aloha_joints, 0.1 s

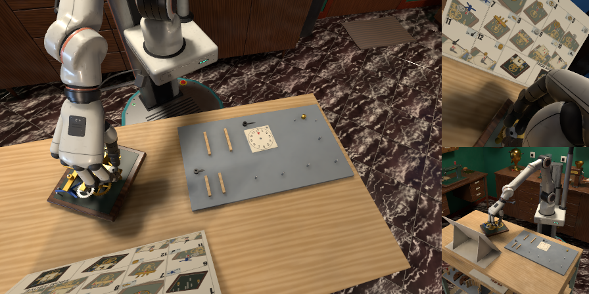R joints 41 8 114 -6 25 -7, 522 -369 87, 0 0 -100, 76 -65 0, 12, tips 22 49 176, 34 82 177, 8 83 177, -15 61 80, -31 59 72. Torso joints 391. Base. Camera 870 -300 661, -38 30 -87, 55 83 5
[0.713, 0.133, 1.982, -0.096, 0.439, -0.131, 0.09, 0.022, 0.049, 0.176, 0.034, 0.082, 0.177, 0.008, 0.083, 0.177, -0.015, 0.061, 0.080, -0.031, 0.059, 0.072, 0.391, 0.000, 0.000, 0.000]

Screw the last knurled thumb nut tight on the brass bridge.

[0.698, 0.134, 1.985, -0.207, 0.438, 0.027, 0.00, 0.031, 0.072, 0.168, 0.031, 0.073, 0.173, 0.008, 0.073, 0.173, -0.014, 0.060, 0.079, -0.031, 0.059, 0.072, 0.391, 0.000, 0.000, 0.000]
